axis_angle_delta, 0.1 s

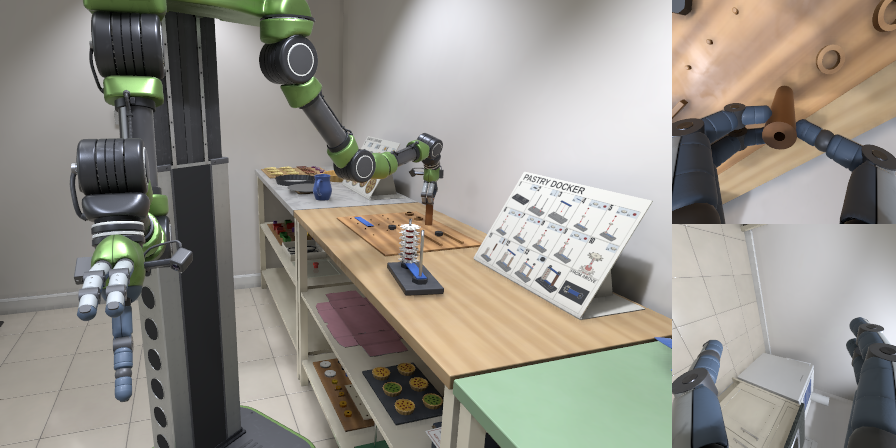R 533 -535 228, 74 -51 -45, 37 -25 89, 126, tips 0 -75 146, 12 74 147, -12 74 147. L 210 851 89, 0 0 -100, -20 98 0, 20, tips 0 18 129, 12 -19 131, -12 -19 130. Base. Camera 976 -742 482, -58 77 -26, 80 61 1

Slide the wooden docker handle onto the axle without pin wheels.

right position: 0.0 0.0 0.0; rotation: 0.99 0.11 -0.04 0.1; index: 0.0 0.0 0.0; middle: 0.0 0.0 0.0
left position: 0.0 0.0 1.8; gripper: 0.5; thumb: 0.0 -0.5 -0.2; index: 0.0 0.4 -0.2; middle: 0.0 0.3 -0.1
base: 0.0 0.0 0.0
